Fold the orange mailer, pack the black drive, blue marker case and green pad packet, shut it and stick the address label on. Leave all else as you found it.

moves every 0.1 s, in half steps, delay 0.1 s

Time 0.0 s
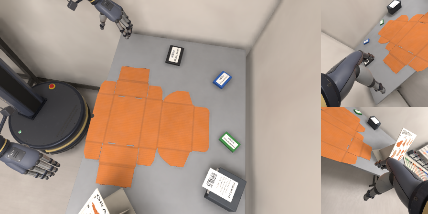C565 R398695290500600500592500462096t515488623i521606624m504606625r487607622l472604602e295643295 L455677419500600500408500538096t515512623i521394624m504394625r487393622l472396602e370656471

hold
R508480515498498496500 L495480485497502494500
R521448539497496492500 L487452458492506488500
R532428554495494487500 L481432441491508483500
R535424557495494487500 L479428440492510482500
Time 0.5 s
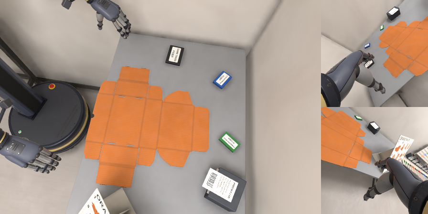C565 R402686297506600498593494464096t515488623i521606624m504606625r487607622l472604602e297644296 L453668412508600496409509541096t515512623i521394624m504394625r487393622l472396602e370657468

R535426557495494487500 L481430438492510482500
R535426557495494487500 L482430440489510482500
R533426558495494487500 L482428440489510482500
R533426558497494486500 L482428440489508482500
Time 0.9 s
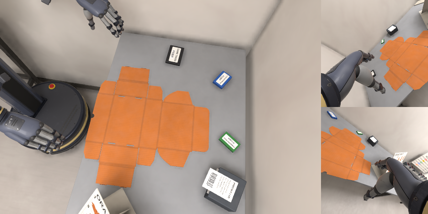C565 R410670309516599495594484469096t515488623i521606624m504606625r487607622l472604602e304646298 L449653398521597488415524547096t515512623i521394624m504394625r487393622l472396602e372657462

R532426557497494486500 L487448455492506488500
R533424555495494487500 L492478479497504494500
R535424557495494487500
R535426560495494487500
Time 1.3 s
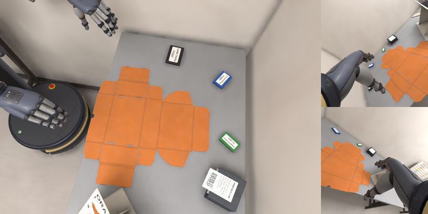C565 R419651323527596492592472474096t515488623i521606624m504606625r487607622l472604602e315647302 L448646392527595485418531549096t515512623i521394624m504394625r487393622l472396602e374657459

R524446544497494492500e544492508
R511476518
hold
hold
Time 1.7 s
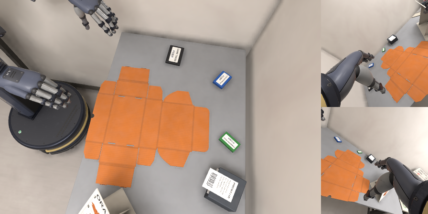C565 R421646327529595492592469476096t515488623i521606624m504606625r487607622l472604602e321646304 L448646392527595484418531549096t515512623i521394624m504394625r487393622l472396602e374657459

R499500499
hold
hold
R500500503 L501500501
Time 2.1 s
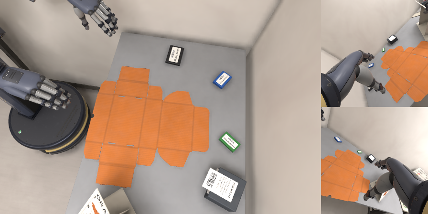C565 R421646327530595492592469476096t515488623i521606624m504606625r487607622l472604602e321646304 L448646392527595484418531548096t515512623i521394624m504394625r487393622l472396602e374657459

hold
hold
hold
hold
B500500499
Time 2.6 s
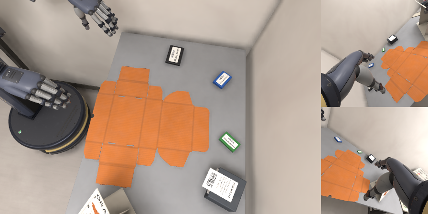C565 R421646327530595492592469476096t515488623i521606624m504606625r487607622l472604602e321646304 L448646392527595484418531549096t515512623i521394624m504394625r487393622l472396602e374657459

B501500493
B502500483
B503500470
R500500494 B505500459
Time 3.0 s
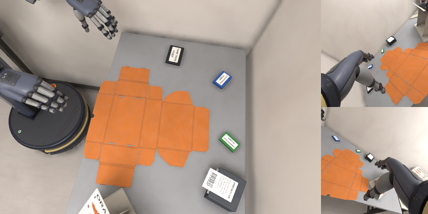C565 R418646322529595491591469472096t515488623i521606624m504606625r487607622l472604602e317646303 L448646385526595483421531552096t515512623i521394624m504394625r487393622l472396602e377657455

L498500496 B506500449
R498500496 B507500441
L500500497 B508500434
R497500500 B508499429
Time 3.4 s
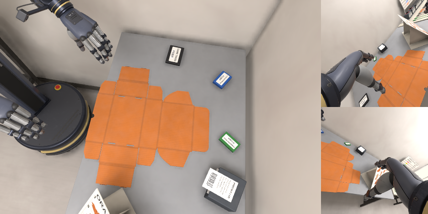C565 R403646301527595486585469457096t515488623i521606624m504606625r487607622l472604602e301646300 L444646359522595479431531565096t515512623i521394624m504394625r487393622l472396602e386657440

L499498499 B508499424
B509499423
B510499423
B509499424
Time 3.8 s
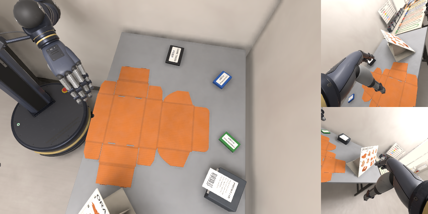C565 R379646279523595480572469438096t515488623i521606624m504606625r487607622l472604602e279646302 L432646325517595474448531579096t515512623i521394624m504394625r487393622l472396602e395657418

B508499428
L499500501 B508499433
B507499440
B506500448
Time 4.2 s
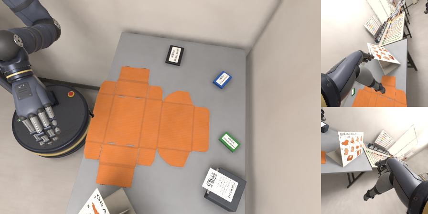C565 R354646264519595476558469425096t515488623i521606624m504606625r487607622l472604602e260646307 L415646298511595472465531589096t515512623i521394624m504394625r487393622l472396602e398657397

L501500501 B505500459
L503500503 B504500469
R504500501 B502500479
B501500491
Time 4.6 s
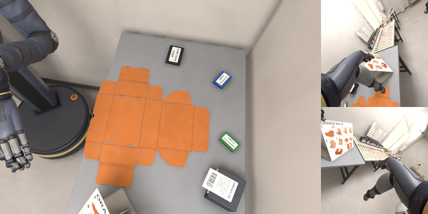C565 R341646259516595474550469419096t515488623i521606624m504606625r487607622l472604602e252646311 L405646287509595471474531592096t515512623i521394624m504394625r487393622l472396602e398657387

R503498503 L502498504 B506500502
B518500511
R503502497500500500500 L506502497 B532500519
B543501526
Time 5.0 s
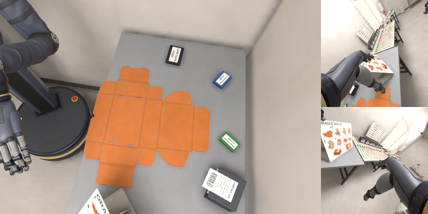C565 R346645255517595474552468421096t515488623i521606624m504606625r487607622l472604602e257646303 L410645284510595470472532591096t515512623i521394624m504394625r487393622l472396602e401657382

R509508487 B552501531
L505504494 B559502533
B562502535
L502500504 B561502534
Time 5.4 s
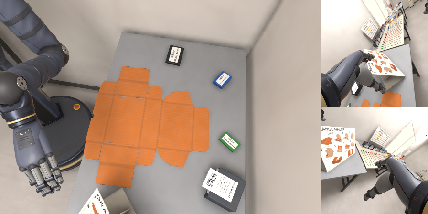C565 R373646235519595476560469426096t515488623i521606624m504606625r487607622l472604602e278646276 L433646271512595472463531588096t515512623i521394624m504394625r487393622l472396602e413657369

B556502530
R499498501 B549501527
B540501521
B527501515
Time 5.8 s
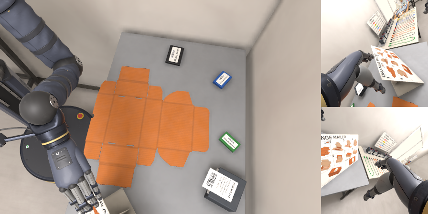C565 R396646221521595478566470431096t515488623i521606624m504606625r487607622l472604602e298646254 L453647262514595473456530585096t515512623i521394624m504394625r487393622l472396602e425657358

R492496506 L493494505 B513500507
B503500504
R492494509 B497500512
L496498504 B495500525
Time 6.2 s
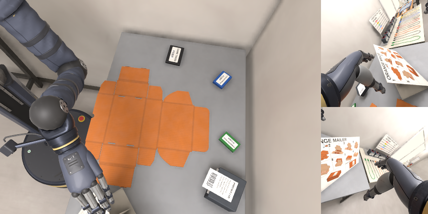C565 R400646221522595478568469433096t515488623i521606624m504606625r487607622l472604602e302646251 L456646263515595473454531583096t515512623i521394624m504394625r487393622l472396602e426657358

R504500501 L503502503 B493500537
B491500548
R506500503 L506500503 B490500557
B489500565
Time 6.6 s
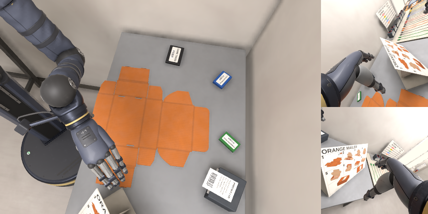C565 R419646236525595482577469445096t515488623i521606624m504606625r487607622l472604602e314646250 L467646286519595476441531575096t515512623i521394624m504394625r487393622l472396602e422657373

B487499570
R499498501 L497498503 B486499575
L500500503 B486499577
B487499577
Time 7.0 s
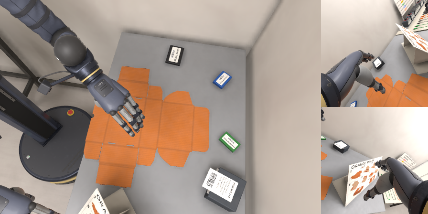C565 R436646258528595487587469461096t515488623i521606624m504606625r487607622l472604602e334646251 L473646317524595480427531562096t515512623i521394624m504394625r487393622l472396602e411657395

B487499576
B487499573
B488499567
B489499560
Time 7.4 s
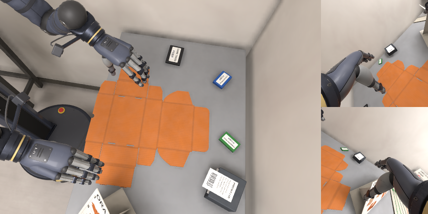C565 R451646285530595494593469481096t515488623i521606624m504606625r487607622l472604602e352646256 L474646352527595486416531544096t515512623i521394624m504394625r487393622l472396602e396657414

B490500552
L500500497 B492500542
R500502497 L500500494 B495500531
B497500520
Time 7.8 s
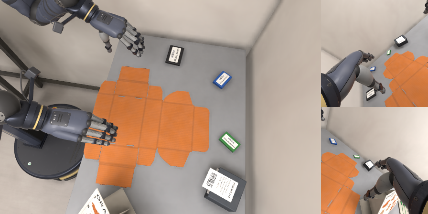C565 R456646303531595498595469494096t515488623i521606624m504606625r487607622l472604602e362646261 L470646372529595489411531533096t515512623i521394624m504394625r487393622l472396602e385657423

R500500494
R500500494 L501500496
hold
hold
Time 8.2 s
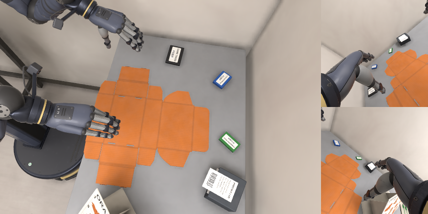C565 R456646305531595498595469495096t515488623i521606624m504606625r487607622l472604602e363646262 L470646373529595490410531531096t515512623i521394624m504394625r487393622l472396602e384657424

hold
hold
hold
R500504500 L500504500
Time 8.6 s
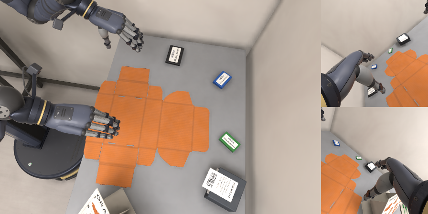C565 R456646305531595498595469495096t515488623i521606624m504606625r487607622l472604602e363646262 L470646373529595490410531531096t515512623i521394624m504394625r487393622l472396602e384657424

R500514500e500514500 L500514500e500514500
R500524500e500526500 L500524500e501526499
R500532500e501536499 L500534500e503536500
R500540500e500540500 L500540500e500540500
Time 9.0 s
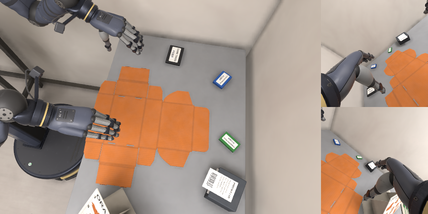C565 R456651304531595498595469495096t515488623i521606624m504606625r487607622l472604602e363651262 L470651373529595490410531531096t515512623i521394624m504394625r487393622l472396602e384662424

R500550500e497544500 L500548500e496544502
R500552500e494544500 L500552500e493544502
R500546500e497542500 L500548500e496542502
R500540500e499542501 L500542500e500540500
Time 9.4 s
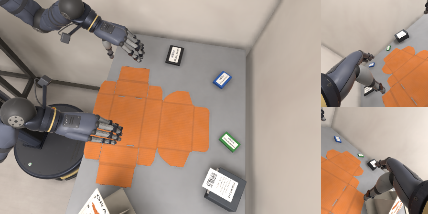C565 R456662305531595498595469495096t515488623i521606624m504606625r487607622l472604602e362660262 L470662373529595490410531531096t515512623i521394624m504394625r487393622l472396602e383671424

R500540500e500542500 L500540500e500540500
R500538500e500540500 L500538500e501540499
R500540500e500540500 L497538500e500540500
R500538500e500540500 L497538500e500540500
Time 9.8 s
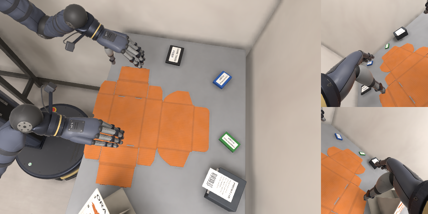C565 R456670305531595498595469495096t515488623i521606624m504606625r487607622l472604602e362669262 L470671373529595490410531531096t515512623i521394624m504394625r487393622l472396602e383680424

R500542500e500540500 L500542500e500540500
R500538500e500540500 L500540500e501540499
R500538500e501540499 L500538500e503540500
R500538500e501540499 L500538500e503540500
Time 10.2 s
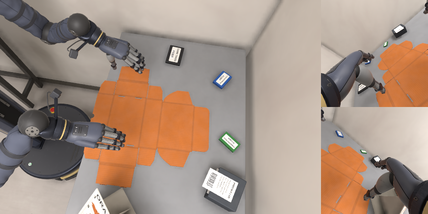C565 R456679305531595498595469495096t515488623i521606624m504606625r487607622l472604602e362678262 L470679373529595490410531531096t515512623i521394624m504394625r487393622l472396602e383689424

R500542500e500542500 L500542500e500542500
R500542500e499542501 L500542500e500542500
R500542500e500542500 L500540500e500540500
R500540500e500540500 L500538500e500540500
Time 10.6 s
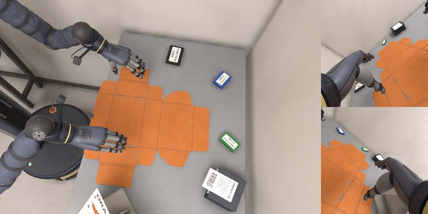C565 R456688305531595498595469495096t515488623i521606624m504606625r487607622l472604602e362687262 L470688373529595490410531531096t515512623i521394624m504394625r487393622l472396602e383698424

R499538499e500540500 L500538500e500540500
R499538499e500540500 L500538500e500540500
R499540501e500540500 L500540500e500540500
R499540501e500540500 L500540500e500540500
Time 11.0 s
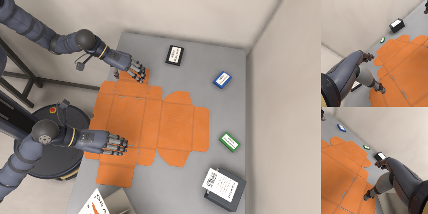C565 R456697304531595498595469495096t515488623i521606624m504606625r487607622l472604602e362696262 L470697373529595490410531531096t515512623i521394624m504394625r487393622l472396602e383707424

R500538500e501540499 L500540500e500540500
R500532500e504538498 L499534501e504540498
R500524500e508534500 L499524501e508534497
R500514500e506520500 L500514500e507520498
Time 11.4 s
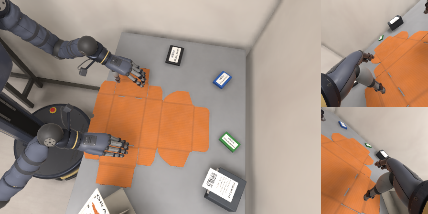C565 R456704304531595498595469495096t515488623i521606624m504606625r487607622l472604602e363704262 L470704373529595490410531531096t515512623i521394624m504394625r487393622l472396602e384715424

hold
hold
hold
hold
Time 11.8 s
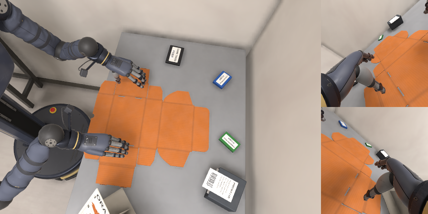C565 R456705305531595498595469495096t515488623i521606624m504606625r487607622l472604602e363705262 L470705373529595490410531531096t515512623i521394624m504394625r487393622l472396602e384716424

hold
Lt501500500i500499500
Lt524485503i501491496m500495499r500499500
Lt552455494i502480490m500483497r499490497l499497498
Lt557426475i505465476m500470490r498479491l496495496
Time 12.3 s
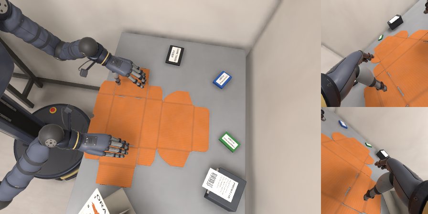C565 R456705304531595498595469495096t515488623i521606624m504606625r487607622l472604602e363705262 L470705373529595490410531531094t542496625i522387621m504387624r487390621l472395602e384716424

Lt528412457i505469475m500463481r496475486l491488490
Lt493428458i503483484m500472482r496475482l489482483
Lt480458475m500486489r497485487
Lt485484491r499495496l497496495
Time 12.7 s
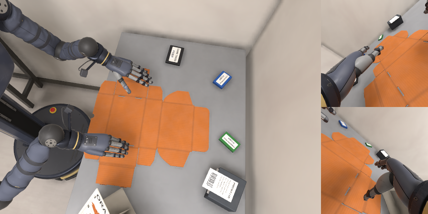C565 R456705304531595498595469495096t515488623i521606624m504606625r487607622l472604602e363705262 L470705373529595490410531531035t566403578i526358598m504349605r483359602l461380589e384716424

Lt492498502i501506506m501515511r500505504l499498498
Lt492507510i502514513m501565521r502537520l501514510
Lt487515515i502525519m501603490r505586506l508553513
Lt479519514i502521515m501588447r507595462l516580487
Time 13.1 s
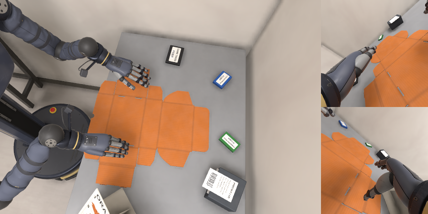C565 R456705304531595498595469495096t515488623i521606624m504606625r487607622l472604602e363705262 L470705373529595490410531531000t553407587i528372611m505417624r485403622l464401602e384716424

Lt480512507i501514508m501544445r506560438l514563456
Lt487507503i500510505r502516452l511527455
Lt495503500m500501493l503502477
Lt499503502m500499494r500499495l501500494
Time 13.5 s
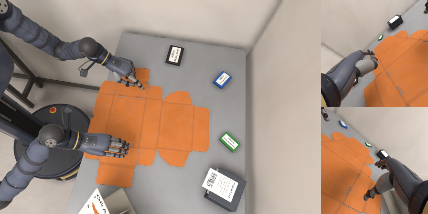C565 R456705304531595498595469495096t515488623i521606624m504606625r487607622l472604602e363705262 L470705373529595490410531531000t533420594i529389621m506461569r490463560l478464558e384716424

Rt501501500i500501500 Li500501500l500499496
Rt524515503i501509496m500505499r500501500 Lt500502500l501500498
Rt552545494i502520490m500517497r499510496l499503498 Ll500499499
Rt557573475i505535476m500530490r498521491l496505496 Ll500499499
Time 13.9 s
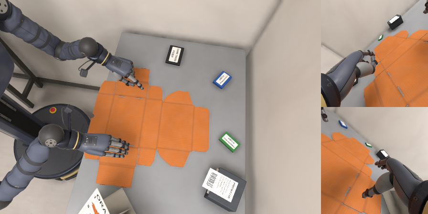C565 R456705304531595498595469495094t542504625i522613621m504613624r487610621l472605602e363705262 L470705373529595490410531531000t533422595i529390621m506460564r490462558l478463555e384716424

Rt528588457i505531475m500537481r496525487l491512490
Rt493572458i503517484m500528481r496525482l489518483
Rt480542475m501514489
Rt486516491m501504496r499506495l497504495
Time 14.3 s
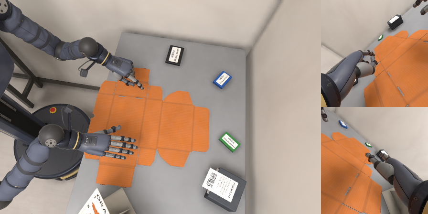C565 R456705304531595498595469495035t566597578i526642598m504651604r483640602l461620589e363705262 L470705373529595490410531531000t533422594i529390621m506460564r490462558l478462554e384716424

Rt492503501i501494506m500486511r500496504l499502498
Rt492493511i502486513m500438522r502461521l501486510
Rt486485515i502475519m500398493r505413506l508447513
Rt478481514i502479515m501410450r507405461l516420487
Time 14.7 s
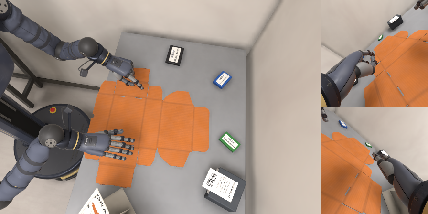C565 R456705304531595498595469495000t553593587i528628611m507586624r485596622l464599602e363705262 L470705373529595490410531531000t533422594i529390621m506460564r490462558l478462554e384716424

Rt480487508i501486508m498453444r506439440l514437456
Rt488492504i500490505r502484455l511473455
Rt496497500r500500484l503498477
Rt499497500m500501494r500501494l501500494
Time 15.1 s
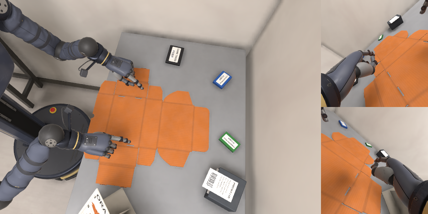C565 R456705304531595498595469495000t533580595i529611621m505539569r490536563l478536558e363705262 L470705373529595490410531531000t533422594i529390621m506460564r490462558l478462554e384716424

R502508491500496500500i500499500r500501496l500501496 L505504507500504500500
R513530466499488504500t500498500 L517518529503518503500
R520550443500480508500 L527530550503532506500
R526556434500476508500 L532534557502536504500
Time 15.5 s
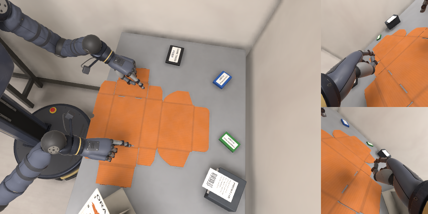C565 R459711298528596500596472503000t533578595i529610621m505540564r490537559l478537554e360703256 L473709379526596488414528543000t533422594i529390621m506460564r490462558l478462554e385714432

R527556432500476508500 L533534558502536504500
R524556433500476508500 L532534560503536506500
R520550440500480508500 L533532561503536506500
R513530463500488503500 L535532560503536503500
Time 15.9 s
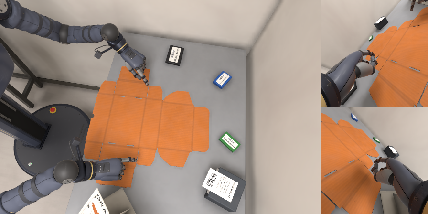C565 R464723284520598504596479520000t533578594i529610621m505540564r490537559l478537554e358696248 L480716391518597485428524565000t533422594i529390621m506460564r490462558l478462554e389706446

R504518487500496500500 L533532558503536503500
R499526501 L526530549502532504500
R499530501 L518532533502526504500
R500518500 L510540515501514501500
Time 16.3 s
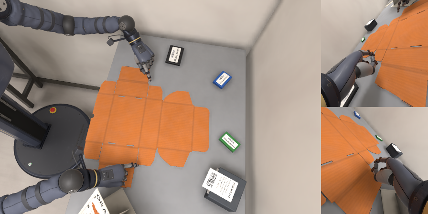C565 R464729283520598505595479521000t533578594i529610621m505540564r490537559l478537554e357697248 L486724402511598482446521582000t533422594i529390621m506460564r490462558l478462554e395700450

L502540504
L497524500500502500500
hold
R500500500
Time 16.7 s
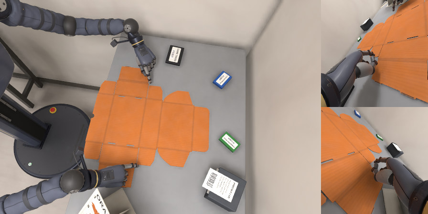C565 R465729283520598505595479521000t533578594i529610621m505540564r490537559l478537554e357697248 L486729402511598482447521582000t533422594i529390621m506460564r490462558l478462554e395701449

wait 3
L499500499
hold
hold
R499512501 L501512501
R500524503 L503524503
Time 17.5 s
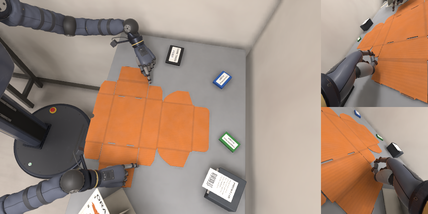C565 R464730283520598505595479521000t533578594i529610621m505540564r490537559l478537554e357698248 L486730402511598482447521582000t533422594i529390621m506460564r490462558l478462554e395701449

R500528503 L502528504500498500500
R501526501 L500526503
R501516501 L500516503
L500506500
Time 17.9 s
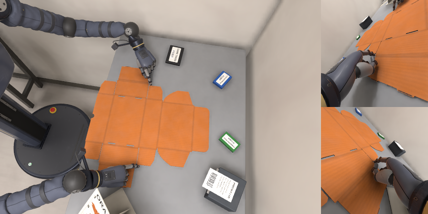C565 R465734283521598505595479521000t533578594i529611621m505540564r490537559l478537554e356699250 L486734403511598482447521582000t533422594i529389621m506460564r490462558l478462554e394702448

hold
Li500502501
Ri500498501
R497504503 L499502499i500502501
R494502503 L496500499i500503501
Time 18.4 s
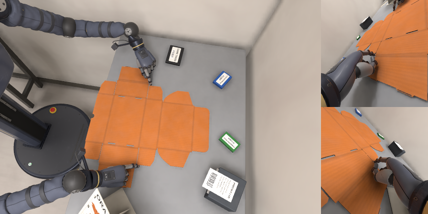C565 R465734283521598505595478521000t533578594i529611621m505540564r490537559l478537554e356699250 L486734403512598482447522582000t533422594i529389621m506460564r490462558l478462554e393703448

R486502506 L489502503503502500500
R478502509i501497501 L483502506
R467502513499502501500 L475502509501502501500
R458502516i502496502 L469502513501504501500
